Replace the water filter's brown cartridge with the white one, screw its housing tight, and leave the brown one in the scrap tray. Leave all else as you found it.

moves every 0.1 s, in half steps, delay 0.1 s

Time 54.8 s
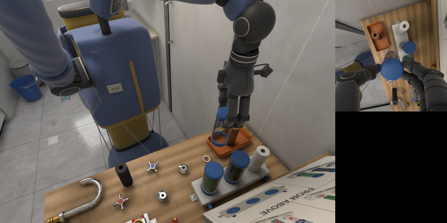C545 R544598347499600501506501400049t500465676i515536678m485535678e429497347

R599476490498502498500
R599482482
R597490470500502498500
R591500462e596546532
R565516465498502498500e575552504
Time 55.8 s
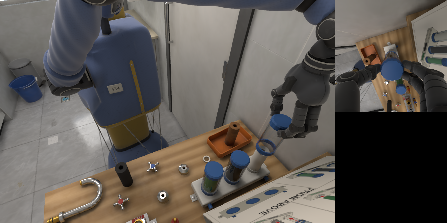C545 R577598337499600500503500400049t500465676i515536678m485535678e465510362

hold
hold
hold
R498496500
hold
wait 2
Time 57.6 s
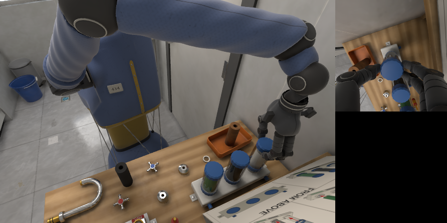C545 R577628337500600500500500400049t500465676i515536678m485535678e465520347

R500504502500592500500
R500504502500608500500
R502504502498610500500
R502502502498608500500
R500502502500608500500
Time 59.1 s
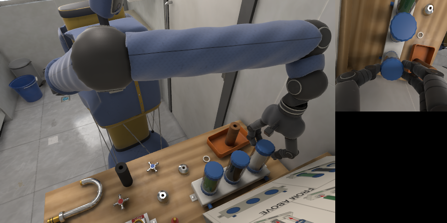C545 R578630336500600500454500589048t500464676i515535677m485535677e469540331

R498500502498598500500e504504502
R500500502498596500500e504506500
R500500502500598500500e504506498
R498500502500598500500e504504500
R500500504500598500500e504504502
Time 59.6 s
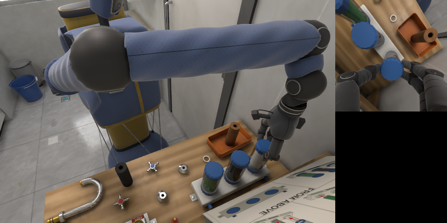C545 R577630336500600500542500591048t500464676i515535677m485535677e468540330

R500500504498596500500e504504502
R500500504498598500500e504504502
R500500504500598500500e504504500
R500498504500598500500e504506500
R500498504500596500500e506504501
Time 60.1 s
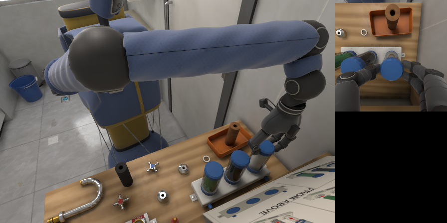C545 R577630336500600500597500522048t500464676i515535677m485535677e468540330

R500498504500596500500e506504501
R500498504500598500500e506504501
R500498504500594500500t500524493i500481496m500481496e506504501
R500498504500568500500t500509498i500493499m500493499e507500505
R500498502500536500500t500499500i500501500m500501500e505494508
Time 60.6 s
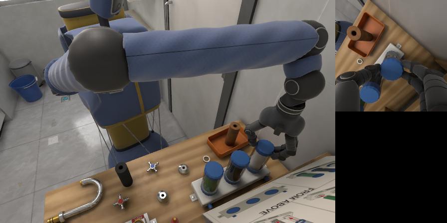C545 R577630337500600500579500438049t500464676i515535677m485535677e468540330

R500500502500508500500t500498500i500502500m500502500
R500504502500486500500t500498500i500503500m500503500e504482516
R500504502500452500500t500497500i500504500m500504500e501466528
R500498502500418500500t500495500i500505500m500505500
R498496500500400500500t500495500e497468526
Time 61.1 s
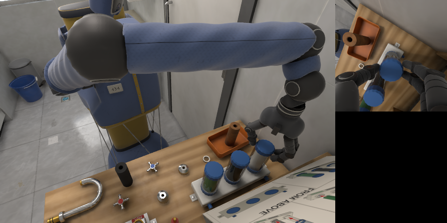C545 R577631337499600500579501438056t500460676i515539678m485538678e468535334

R498498498500394500500m500503500
R500496500502394500500e499468530
R500496502502394500500
R500498502500392500500
R500498500500390498500e500470536
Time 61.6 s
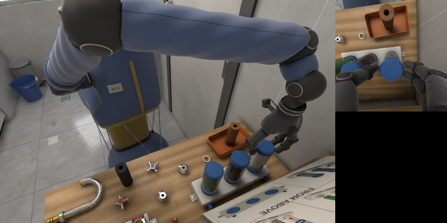C545 R577631336499600500595501530065t500455676i515542678m485542678e467525342

R502498502502390498500
R500496502502388500500
R500498502500388500500e505468544
R500498502500388498500
R500496502502396498500
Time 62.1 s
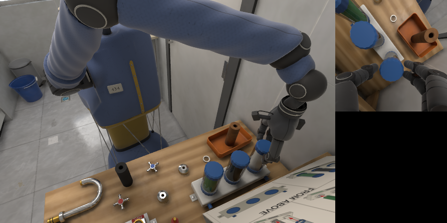C545 R577631336499600500523500597065t500455676i515542678m485543678e467516354

R500498502502406500500
R500498502500412500500e503496514
R498498504500414498500e500504496
R498496502502414498500e499506492
R498496502500414500500e504506496
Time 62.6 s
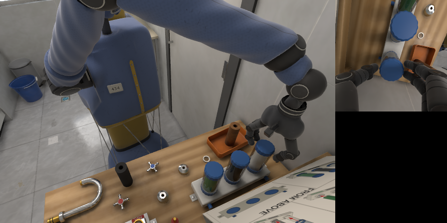C545 R578631337499600500438500579065t500455676i515542678m485543678e466512360

R498498502500414500500e504506496
R500498504500416500500e504506496
R500498502500416500500e504506496
R498498502500414500500e504502500
R498498502502414500500e502502502
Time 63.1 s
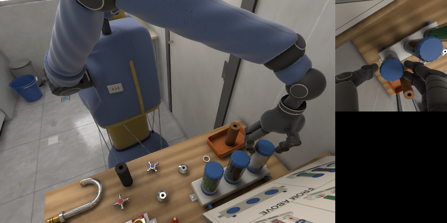C545 R578631337499600500401499511065t500455676i515542678m485543678e466512359

R498496504502414500500e502502500
R498498504500414500500e502504498
R498498502500414500500e502504496
R498498502500414500500e501506492
R498496502500414500500e501506492
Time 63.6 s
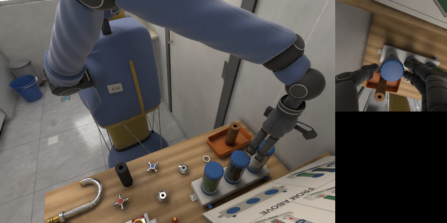C545 R577631337499600500423499436065t500455676i515542678m485543678e466511360

R496498502500416500500e502504500
R496498500502414500500e502502502
R498498500500426500500t500505501i500495501m500495501e504502502
R500498502500456500500
R498498504500482500500t500505500m500495500e505508493
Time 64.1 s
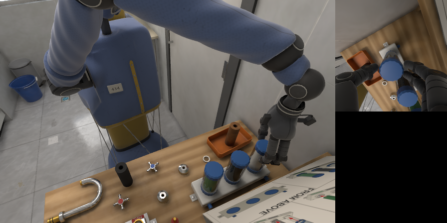C545 R577631337500600500490500401063t500456676i515542678m485542678e466511360

Rt500505500i500495500m500494500
Rt500505500i500494500m500494500
R500498502500500500500t500501500i500499500
Rt500509498i500493498m500494498
R500498502500518500500t500521494i500484496m500485496
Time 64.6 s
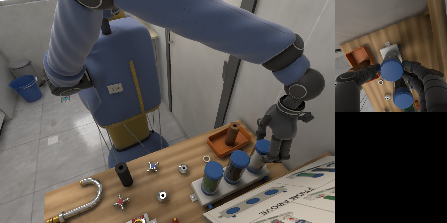C545 R577631337500600500498500400052t500462677i515537679m485536679e466511360

R500498502500560500500t500531489i500476493m500477493
R500498502498596500500m500477493
R500496504498610500500t500531489i500475493m500476493
R502496504500614500500
R502496502500612500500
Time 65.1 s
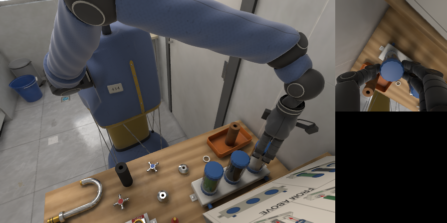C545 R577631337500600500433500426048t500464676i515535678m485535678e466516353

R500496502498610500500
R500494504498612500500
R502494502500612500500
R502494502500608500500
R500494504498606500500
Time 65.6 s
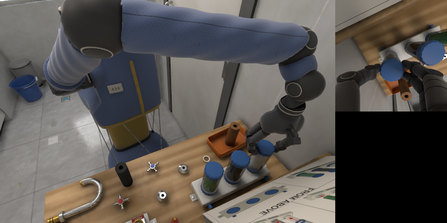C545 R578632337500600500402500520048t500464676i515535678m485535678e467527341

R500494504498606500500
R502494502500606500500
R502494502500606500500e512534483
R500494502500602500500
R500492504498600500500
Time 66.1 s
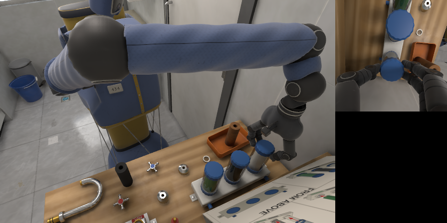C545 R578632336500600500463500593048t500464676i515535678m485534678e468536333

R500492502498598500500e511524491
R500492504500596500500e508512497
R500492504500596500500e506504503
R500492504498598500500e507502505
R500492504498598500500e507500505
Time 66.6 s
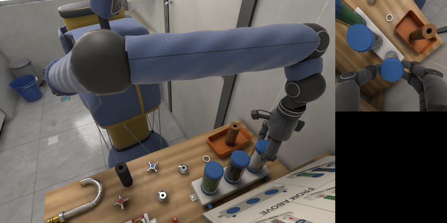C545 R577632336500600500550500586048t500464676i515535678m485534678e469541330

R500492504500596500500e504500504
R500492504500598500500e504500504
R500492504498598500500e507500505
R500492504498596500500e507500505
R500492504500596500500e507500505
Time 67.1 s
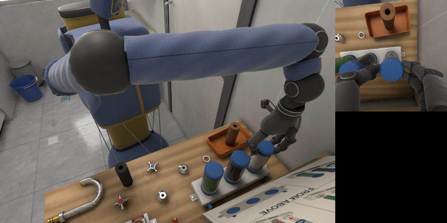C545 R577632336500600500599500513048t500464676i515535678m485534678e468541330

R500492504500598500500e507500505
R500490504498598500500e507500505
R500490504500590500500t500522494i500483496m500483496e509500505
R502490504500560500500t500506499i500495499m500495499e507496509
R500492502500530500500t500499500i500501500m500501500e505490514
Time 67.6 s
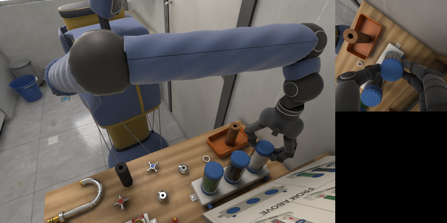C545 R577632337500600500575500434049t500463676i515535678m485534678e468541329

R500494502500504500500t500498500i500502500m500502500e503486514
R500498502500480500500t500498500i500503500m500503500e502478520
R500498502500444500500t500497500i500505500m500505500e501468526
R500500502500412500500t500494500i500506500m500506500
R500498500500398500500e499468528
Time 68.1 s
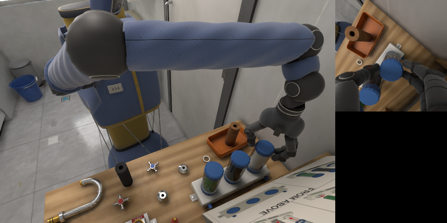C545 R577632337499600500587500451058t500459677i515540678m485539678e468535334

R500500500502394500500t500498500m500503500
R500496500502394500500e499468530
R500498500500394500500
R500498502500392498500e500466536
R500498502502390498500
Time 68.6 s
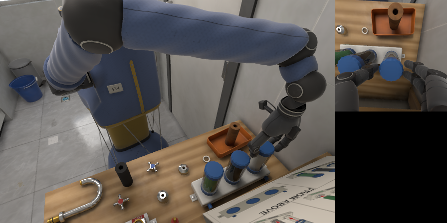C545 R577632336499600500589501546065t500456677i515543678m485543678e467525342

R500496502502388500500
R500498502500388500500
R500498504500390498500e503468544
R500496502500390498500
R498496502502396500500
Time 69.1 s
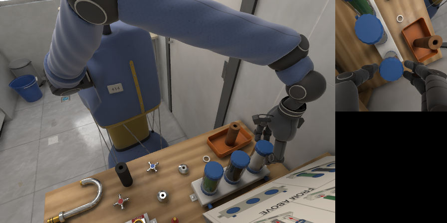C545 R578632336499600500506500600065t500456677i515543678m485543678e467516354

R498498504502406500500e504492520
R500496502500412498500e501498506
R500496502500414498500e502502496
R498496502500416500500e503504494
R498498504502414500500e504506496
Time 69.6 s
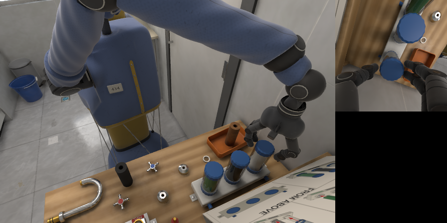C545 R578632337499600500428500569065t500456677i515543678m485543678e467512360

R498500504502414500500e502506496
R498498502500414500500e501506494
R498496502500414500500e502502500
R498498502500416500500e502502504
R498498502500416500500e502504498
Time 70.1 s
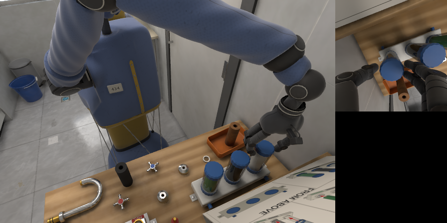C545 R578632337499600500400499496065t500456677i515543678m485543678e466512360

R498498502500414500500e501506494
R498496502502414500500e502504496
R496498502502414500500e502504496
R496496502500414500500e501504494
R498498502500414500500e504502500
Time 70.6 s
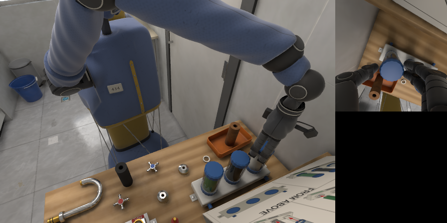C545 R577632337499600500434500425065t500456677i515543678m485543678e466512360

R498498500500414500500e504502502
R498498500500414500500e504504498
R498498502500432500500t500505500i500495500m500495500
R498498502500462500500e504508496
R500496502500486500500t500505500i500495500m500495500
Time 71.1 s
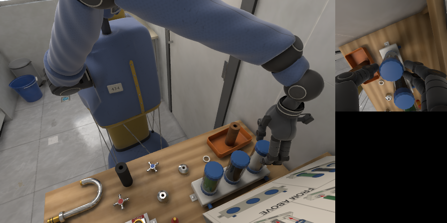C545 R577632337499600500498500400060t500458677i515541678m485541678e466511360

Rt500505500i500494500m500495500
Rt500505500i500494500m500495500
R498498502500500500500t500500499i500494500m500495500
Rt500506499i500496499m500496499
R498498504500524500500t500518496i500487497m500488497
R500498504500568500500t500529491i500479494m500480494
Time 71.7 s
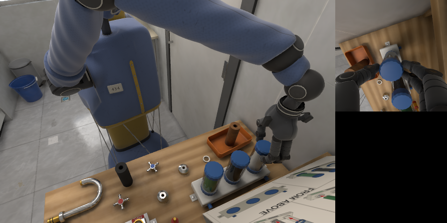C545 R577632337499600500502500400052t500461677i515535679m485535678e466512360

R500498504500600500500t500531489i500475492m500476493
R500498504500612500500t500531489i500474492m500475493
R500496502498612500500
R500496504498610500500
R500496504500610500500
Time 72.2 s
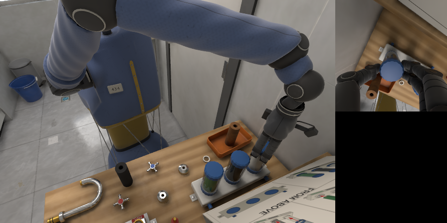C545 R577632337500600500426500433048t500464676i515535678m485534678e466519349

R500496504500610500500
R502496504500608500500
R502496504498606500500
R502494504498606502500
R502494504500606500500
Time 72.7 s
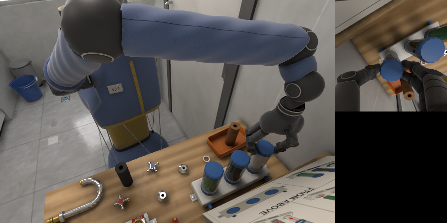C545 R578632337500600500404500528048t500464676i515535678m485534678e467529339

R502494504500604500500
R500494502500602500500e512532483
R502494504498602500500
R502494504498598500500
R502494502500596500500e511526489
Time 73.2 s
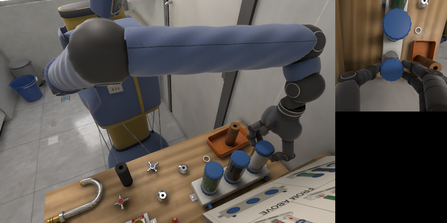C545 R577632336500600500468500595048t500464676i515535678m485534678e468538332

R502494502500596500500e508514497
R500494504498596500500e506506501
R500494504498596500500e506502503
R502494502500596500500e506502503
R500492502500596500500e504502504
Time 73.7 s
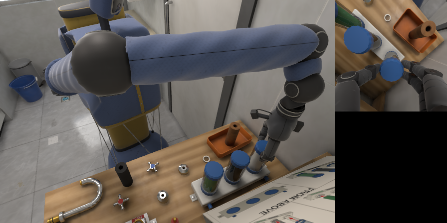C545 R577632336500600500555500584048t500464676i515535678m485534678e469541330

R500492502498596500500e505500506
R500492504498596500500e505498506
R500492504498590500500e502478518
R500492502500582500500e499458532
R500492502500570500500e500458534
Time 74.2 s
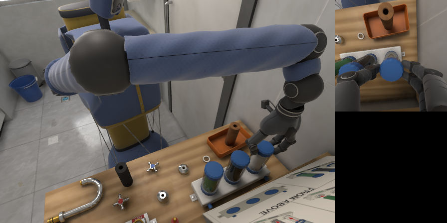C545 R577632336500600500599500511048t500464676i515535678m485534678e468540330

R500492502500558500500e501466530
R502492500498546500500e503476524
R500494496498538500500i500478493m500473492e502482518
R497494492500526500500
hold
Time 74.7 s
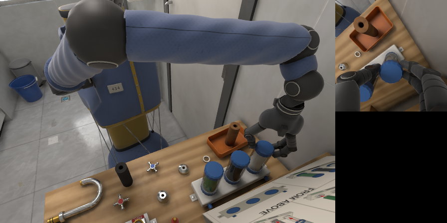C545 R577632338499600500594501467048t500464676i515531678m485537678e468530338

hold
R497494490498506498500t500525492i500485495m500477494
Rt500510498i500494499m500491499
R497492490500506500500t500499500i500501500m500501500
R495486490500504500500t500498500i500502500m500502500e498494504
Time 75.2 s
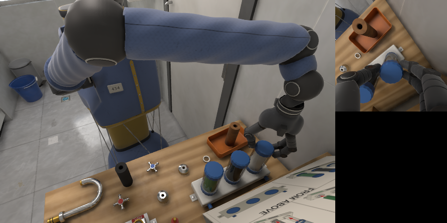C545 R577632338499600500594501465048t500463676i515531678m485537678e467530338

R493464493498502496500t500498500i500502500m500503500e486464524
R490436501495498492500t500501500i500498500m500501500e471444531
R477412512486486483500t500497500i500503499m500505500e430434505
R462406518479476470500t500488500i500514499m500512500e389430475
R440420524476472466500t500480500i500523500m500520500
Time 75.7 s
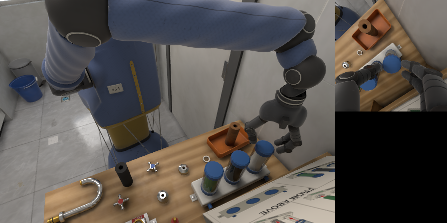C545 R575621337505600495595494468055t500460677i515535679m485540679e459519342

R423438532476472466500t500475500i500527500m500524500
R414456539476470466500t500474499i500526499m500526499
R408470544476470464500t500475499i500524499m500522499e349472456
R414482541481474470500t500478500i500524500m500520500e370484465
R431488533486478477500t500487501i500514500e399496472
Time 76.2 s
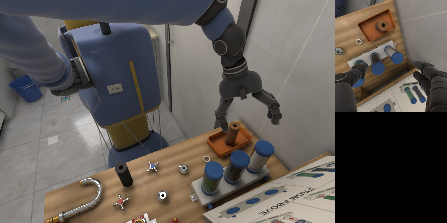C545 R556606345540589479591459499127t500424677i515573678m485574679e420505331

R462496520491486487500i500509500m500510500
Rt500495499
R502500504t500497499
hold
hold
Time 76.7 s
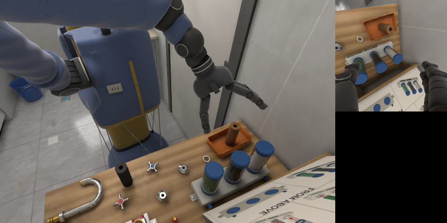C545 R547604350553582477585449512152t500408677i515591678m485591678e406504328

hold
hold
R500498504
hold
hold
